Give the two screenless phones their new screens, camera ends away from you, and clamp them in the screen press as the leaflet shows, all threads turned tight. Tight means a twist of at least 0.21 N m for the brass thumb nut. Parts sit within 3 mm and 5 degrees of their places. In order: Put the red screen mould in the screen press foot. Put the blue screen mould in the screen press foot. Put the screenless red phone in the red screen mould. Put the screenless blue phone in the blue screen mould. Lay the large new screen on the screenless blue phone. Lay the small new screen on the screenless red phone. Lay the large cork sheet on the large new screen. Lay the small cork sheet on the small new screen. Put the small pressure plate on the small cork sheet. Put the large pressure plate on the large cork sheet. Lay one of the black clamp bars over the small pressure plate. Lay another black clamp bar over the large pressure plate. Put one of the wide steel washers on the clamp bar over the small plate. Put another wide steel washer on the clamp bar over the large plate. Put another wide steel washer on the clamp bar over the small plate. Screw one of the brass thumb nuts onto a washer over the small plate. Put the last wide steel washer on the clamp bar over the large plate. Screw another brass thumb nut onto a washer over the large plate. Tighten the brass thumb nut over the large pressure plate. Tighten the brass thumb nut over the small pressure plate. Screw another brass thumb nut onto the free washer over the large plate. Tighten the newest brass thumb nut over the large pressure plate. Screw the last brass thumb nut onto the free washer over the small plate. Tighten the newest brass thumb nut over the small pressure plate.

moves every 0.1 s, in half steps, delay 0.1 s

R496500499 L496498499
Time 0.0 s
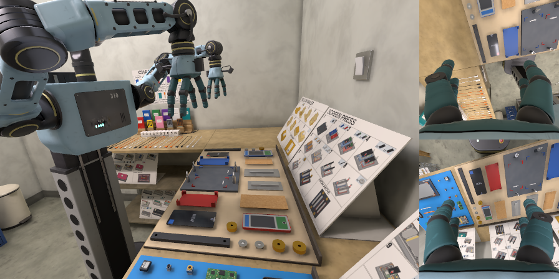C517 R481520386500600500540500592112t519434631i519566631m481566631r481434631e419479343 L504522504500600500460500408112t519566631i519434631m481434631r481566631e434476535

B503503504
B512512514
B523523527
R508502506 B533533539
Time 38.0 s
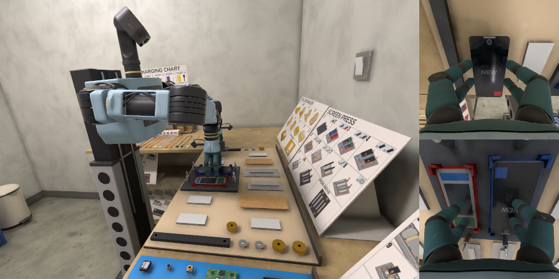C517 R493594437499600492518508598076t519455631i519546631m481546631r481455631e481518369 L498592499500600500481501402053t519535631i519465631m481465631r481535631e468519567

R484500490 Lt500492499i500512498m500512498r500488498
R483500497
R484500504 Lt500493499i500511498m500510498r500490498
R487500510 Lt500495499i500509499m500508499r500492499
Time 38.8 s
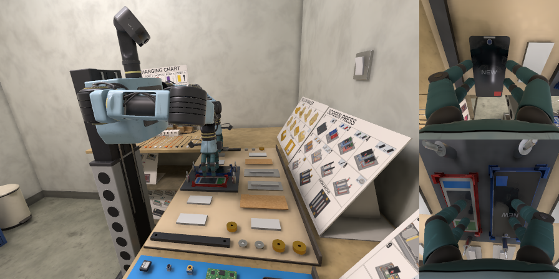C517 R490594438499600492518509598074t519455631i519545631m481546631r481455631e481518370 L498592499500600501481501402053t519535631i519465631m481465631r481535631e468519567

R510500504 Lt500493499i500511498m500511498r500489498
R508498500i500501500
R506492497 Li500510499m500509499r500490499
R503490497 Lt500495500i500508499m500508499r500492499
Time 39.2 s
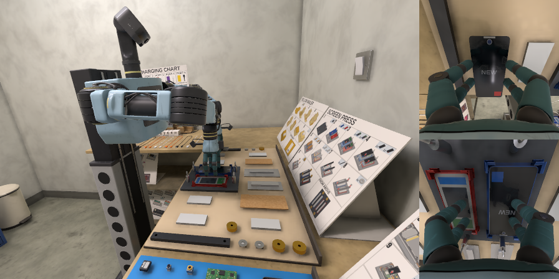C517 R492594439499600492518509598074t519455631i519545631m481546631r481455631e481518371 L498592499500600500481501402052t519534631i519466631m481466631r481534631e468519567

R500490497500500500500 Lt500496500i500507499m500507499r500493499
Li500506499m500506499r500494499
hold
Lt500495499i500508499m500508499r500492499
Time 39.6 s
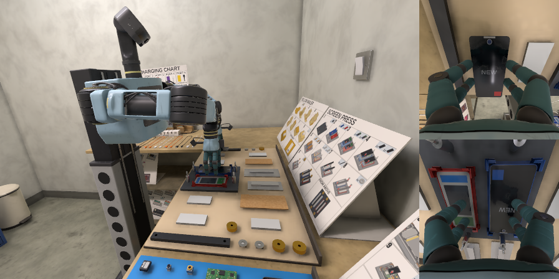C517 R492593438499600491518509598075t519455631i519545631m481546631r481455631e481518370 L498592499500600500481501402053t519535631i519465631m481465631r481535631e468519567

Lt500494499i500509499m500509499r500491499
R503496492t500498500i500502500m500501500r500498500 L497498492i500510499
R510488482 L496498479t500495500i500509499
R523478466 L492498458i500508499m500508499r500493499
R537470446503500500500m500501500 L490498433t500496499i500507499m500507499
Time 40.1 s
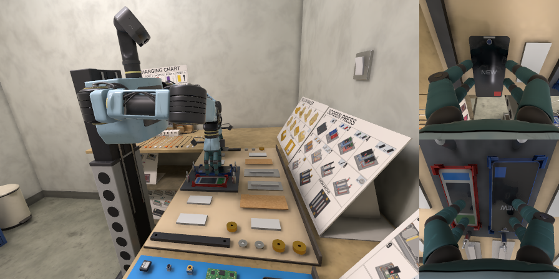C517 R494591436499600491518509598078t519453631i519547631m481546631r481453631e481517368 L498592496500600500481501402053t519534631i519465631m481465631r481534631e471520565

R553466428 L488498411t500496499e579516444
R563464413504500499500 L485500391e594522421
R570468403504502499500 L482500380i500508499e597522407
R573472400504502499500 L479500374t500495500i500509499m500508499r500492499
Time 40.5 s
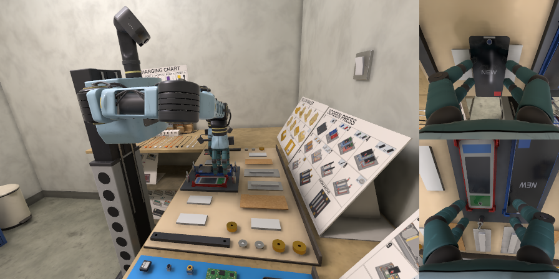C517 R503586425499600494518507598078t519453631i519547631m481547631r481453631e478514360 L496593482500600501481501402053t519535631i519465631m481465631r481535631e481523557

R575480397504502499500 L481498373m500509499
R574490399504500499500e471494456 L481498373497500500500
R573504397504500499500e475502463 L481498373
R574518399504500499500e482508476 L481500373
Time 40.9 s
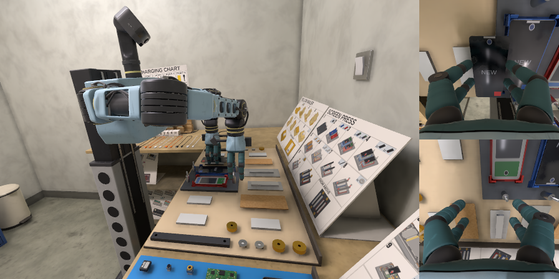C517 R516583407499600497518503598078t519453631i519547631m481547631r481453631e472512350 L493593460500600501481501402053t519535631i519465631m481466631r481535631e496527538

R568530404 L481500373
R561540417503500497500 L482500374i500508499m500508499
R547542434 L484500384
R533540453 L485500397
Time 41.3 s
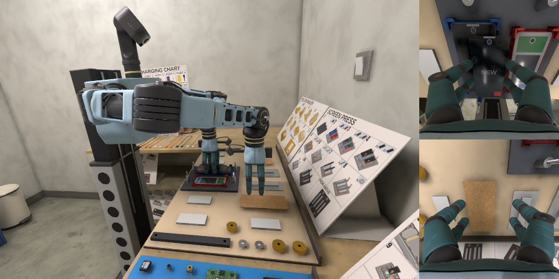C517 R528589391499600500518501598078t519453631i519547631m481547631r481453631e469515347 L490593438500600501481501402053t519534631i519465631m481466631r481535631e503531515

R520530472 L488500419
L490500442
L495500466
R500500503 L497500483
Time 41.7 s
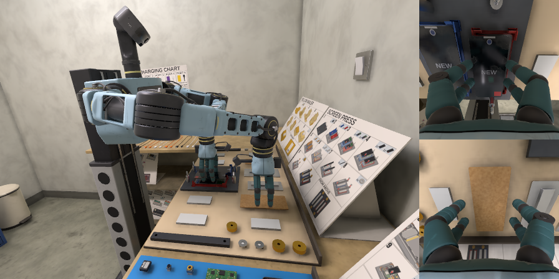C517 R532594386500600500518500598078t519453631i519547631m481547631r481453631e469518347 L488593424500600501481501402053t519534631i519465631m481466631r481535631e503532498

Li500507499m500507499r500493499
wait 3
Li500508499
R497498503 L499500504
R497498506 L500500506
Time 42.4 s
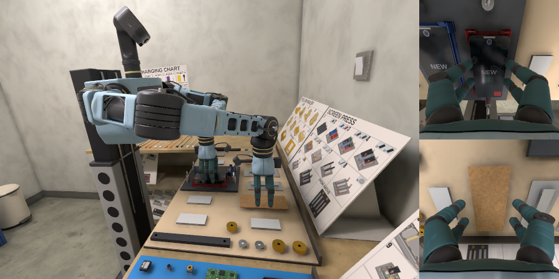C517 R532594386500600499518501598078t519453631i519547631m481547631r481453631e469518347 L488593423500600500481500402053t519534631i519465631m481465631r481535631e503532498

hold
hold
hold
hold
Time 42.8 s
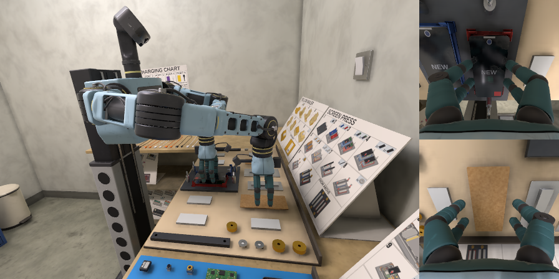C517 R532594387500600499518501598078t519453631i519547631m481547631r481453631e469518347 L489593423500600500481500402053t519534631i519465631m481465631r481535631e503533498

R499504501 L499502501
R497512500501502499500 L499506501
R497522500 L499510501
R496526501 L499512501
R497526503 L497512503
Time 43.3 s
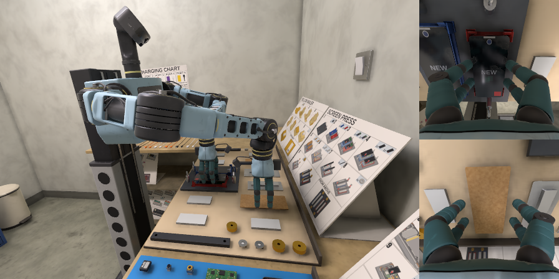C517 R531597387500600500519500598078t519453631i519547631m481547631r481453631e469520347 L489595423500600500481500402053t519534631i519465631m481465631r481535631e503533498

R497522503 L497510503
R499514501 L497508503
R499510501 L499504501
hold
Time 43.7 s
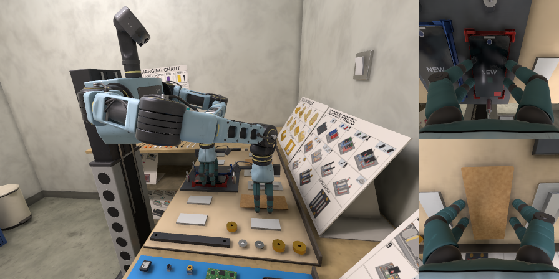C517 R531600387500600500519500598078t519453631i519547631m481547631r481453631e469521348 L488596423500600500481500402053t519534631i519465631m481465631r481535631e502534498

hold
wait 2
Rt500506500i500495500m500496500r500505500 Lt500498500i500504500m500504500r500497500
R500498500 L499498501t500499500i500499500m500499500r500499500
Rm500496500 Lt500502500i500498500m500498500r500502500
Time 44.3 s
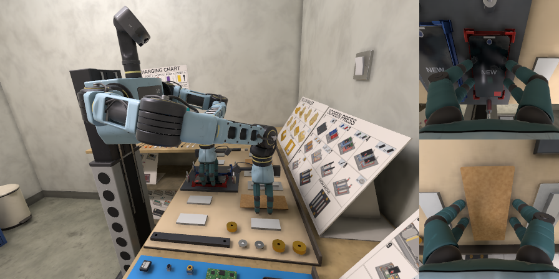C517 R531600387500600500519500598077t519454631i519546631m481546631r481453631e469521348 L488597423500600500481500402053t519535631i519465631m481465631r481535631e502534498

Rt500501500i500499500m500499500r500501500 L500496503t500504500i500496500m500496500r500504500
Rt500505500i500494500m500494500r500506500 L499490504t500505500i500496500m500496500r500505500
Rt500508500i500488500m500488500r500512500 L500482508503500500500t500504500
R499490501t500510499i500485499m500486499r500514499 L500480514504500499500
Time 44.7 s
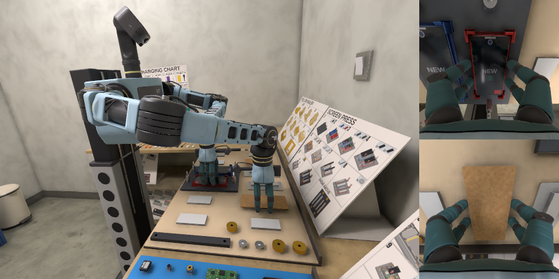C517 R532600387500600500519500598068t519458631i519543631m481543631r481457631e470521348 L489596423500600500481500402060t519538631i519462631m481462631r481538631e502534498

R499480501 L501482521507500499500
R499470501t500507499i500488499m500489499r500510499 L504490527510500499500m500499500
R499464501t500505500i500492500m500492500r500507500 L504496530511500497500
R499464501t500503501i500494500m500495500r500504500 L504504524510500499500
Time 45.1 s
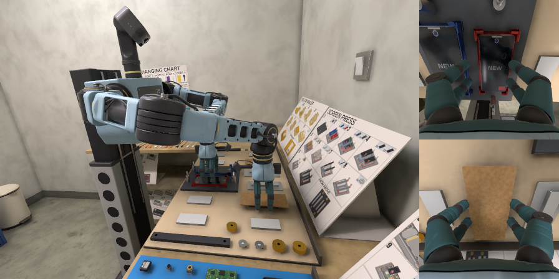C517 R532598386501600500519500598065t519460631i519541631m481541631r481460631e469520347 L489593426501600504481504402064t519540631i519460631m481460631r481540631e503532499

R499468501t500502501i500496500m500497500r500503500e504484501 L501508518507500499500
R499480501t500503500r500503500e501486501 L500508511
Rt500507500i500491500m500492500r500508500 L500506506
R497494503t500509499i500487499m500488499r500512499 L503504503
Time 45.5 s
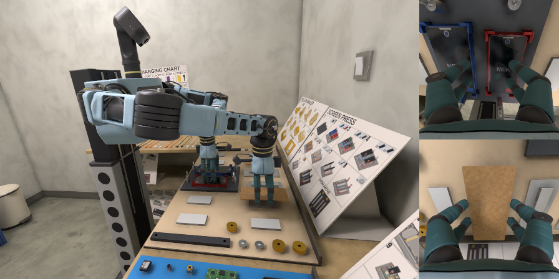C517 R532593387501600500519500598067t519459631i519542631m481542631r481459631e469517347 L490594430502600508481509402064t519540631i519460631m481460631r481540631e503531500

Rt500509499i500486499m500487499r500513499 L507502504
Ri500487499m500488499r500512499 L510500507
Rt500506500i500490500m500491500r500508500 L511500511
Rt500504500i500493500m500494500r500505500 L506500514
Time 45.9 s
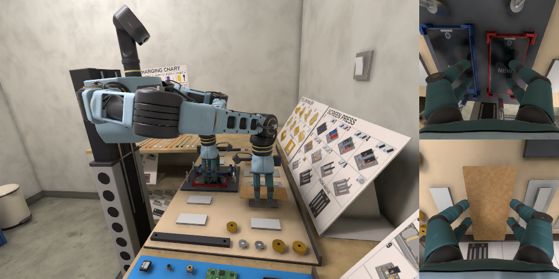C517 R532592387501600500519500598065t519460631i519541631m481541631r481460631e469517347 L491595430502600508481508402064t519540631i519460631m481460631r481540631e503531501

Rt500503500i500495500m500496500r500503500 L500500517
Rt500503500r500503500 L491500517
Rt500504500i500493500m500494500r500506500 L487500513
Rt500506500i500490500m500491500r500508500 L483500506
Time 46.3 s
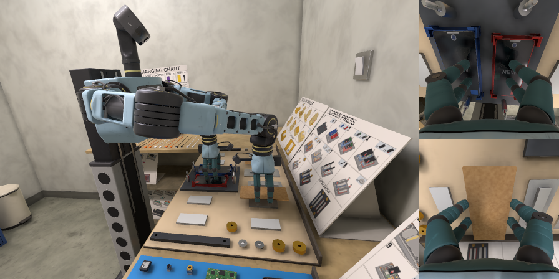C517 R532592387500600500519500598066t519459631i519542631m481542631r481459631e469517347 L491595433502600508481508402064t519541631i519460631m481460631r481540631e503531503

Rt500507499i500489499m500490499r500510499 L482500498
L486500491
L490500487
Rt500505500i500492500m500493500r500506500 L497500486r500501501
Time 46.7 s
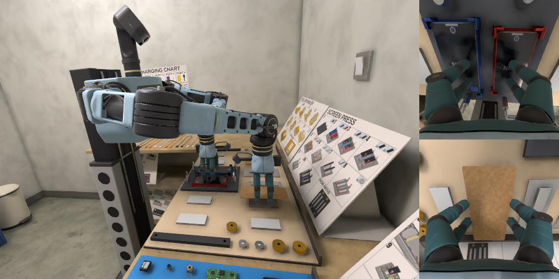C517 R532592387501600500519500598066t519460631i519541631m481541631r481459631e469517347 L489595433502600508481509402064t519540631i519460631m481460631r481540631e503531502

Rt500503500i500494500m500495500r500504500 L503500486
Rt500502500i500496500m500497500r500502500 L507500490
Ri500497500m500498500r500501500 L509500494
Ri500496500m500497500r500503500 L508496500r500502500
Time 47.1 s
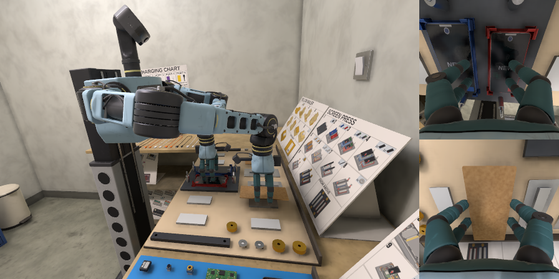C517 R532592387501600500519500598066t519459631i519542631m481542631r481459631e469517347 L489594430501600508481509402064t519540631i519460631m481460631r481539631e503531500

Rt500504500i500495500m500496500r500504500 L507490501r500502500
Rt500505500i500493500m500494500r500506500
hold
Lr500500499
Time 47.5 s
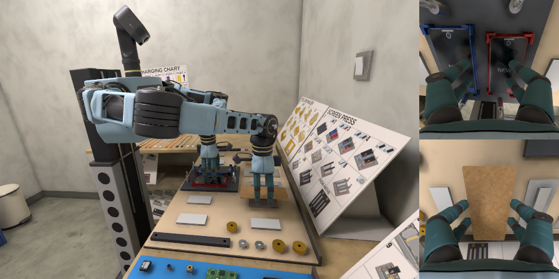C517 R532592387500600500519500598067t519459631i519542631m481542631r481459631e469517347 L491593430501600508481509402064t519540631i519460631m481460631r481541632e503531500

Rt500504500r500505500
Ri500494500m500495500r500504500 Lr500499500
Rt500503500i500495500 L500498503t500502500i500498500m500498500r500501500
Rm500496500 L510490507
R497498503r500503500 L523482517
R491492511i500494500m500495500r500504500 L544472530497500500500
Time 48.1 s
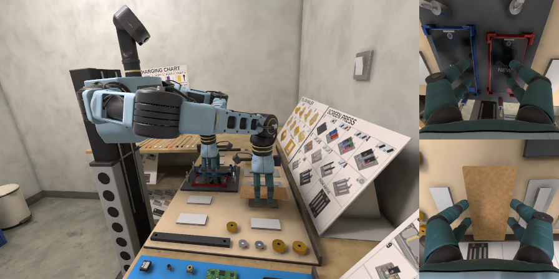C517 R532592387501600500519500598067t519459631i519542631m481542631r481459631e469517347 L491593430502600509481509402066t519541631i519459631m481459631r481541631e503530500

R484484524 L563468544
R470476544t500504500r500505500 L583464556497500500500
R460470562 L597464564497500500500
R449468579501498501500 L604468568494500500500
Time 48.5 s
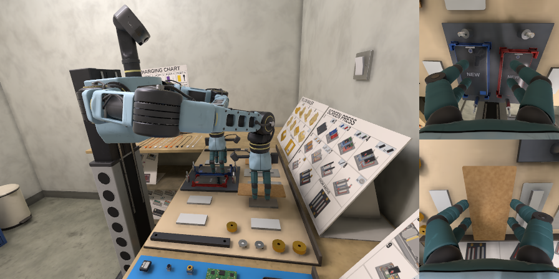C517 R530590390501600500519500598067t519459631i519542631m481542631r481459631e469516346 L501588437501600507481507402067t519542631i519458631m481458631r481542631e504527509

R442466592 L606474570
R434468599e518484521 L606484570494500500500
R433472600e522482531 L607496568
R432480601 L607510568496500499500
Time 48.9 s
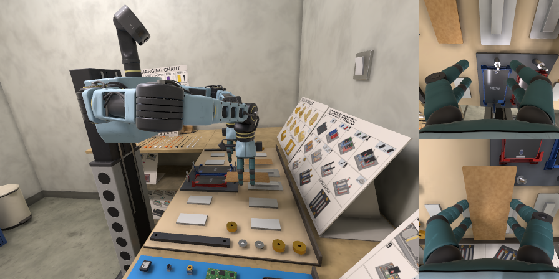C517 R520585404501600500519500598067t519459631i519542631m481542631r481459631e470514348 L519583448501600504481504402067t519542631i519458631m481458631r481542631e503523521

R433484600 L606524567496498499500
R433490600 L594536561
R433496600 L580542553497500500500
R433504600500498503500 L558542538
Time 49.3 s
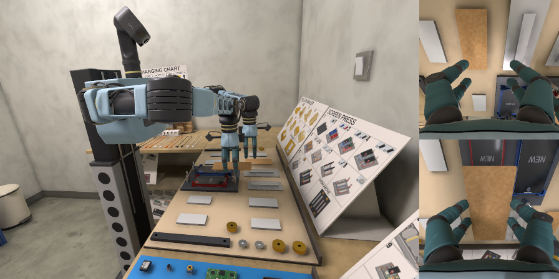C517 R509582422500600500519500598067t519459631i519542631m481542631r481459631e475512355 L538587459500600501482501402067t519542631i519458631m481458631r481542631e502524526

R433510597 L539536526
R440518587e527510567 L520524514499500499500
R449526573e521512561
R462534555
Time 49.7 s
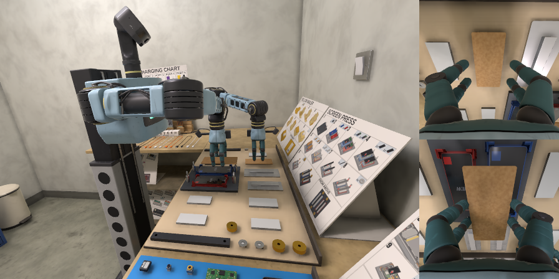C517 R498583439499600500518501598067t519459631i519542631m481542631r481459631e480513366 L546593465499600500481500402067t519542631i519458631m481458631r481542631e501526526

R473540538501500499500
R486540520
R493536507
R497524500
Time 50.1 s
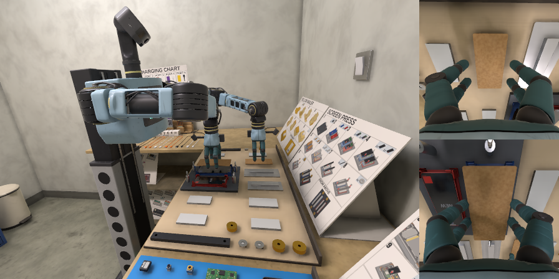C517 R493591447500600500518500598067t519459631i519542631m481542631r481459631e482517374 L547594466500600500482500402067t519542631i519458631m481458631r481542631e501527526

hold
hold
hold
hold
hold
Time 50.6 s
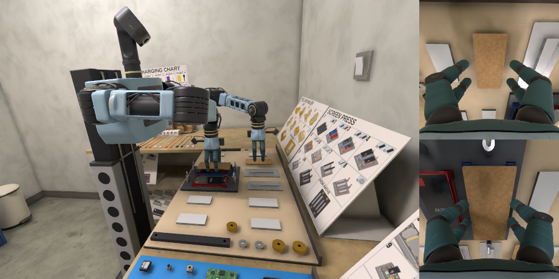C517 R493593447500600500518500598067t519459631i519542631m481542631r481459631e482518374 L547594465500600500482500402067t519542631i519458631m481458631r481542631e501527526

L497498497
R499500496 L497498494
hold
L497498497
hold
R497498500
